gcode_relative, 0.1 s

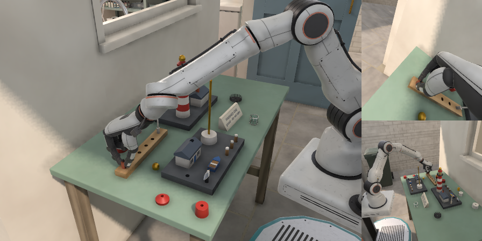R 590 478 50, 4 2 -100, 96 27 4, 0, tips 21 52 176, 23 80 178, 9 62 96, -14 57 87, -30 57 78. Base. Camera -68 939 666, 57 -64 -51, -76 -65 -2

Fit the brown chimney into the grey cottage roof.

G91 G1 X0.0 Y0.0 Z0.0 A0.0 B0.0 C0.0 S0.6
M100 (middle) 0.0 -0.1 -1.4
M100 (ring) 0.1 -0.1 -1.0
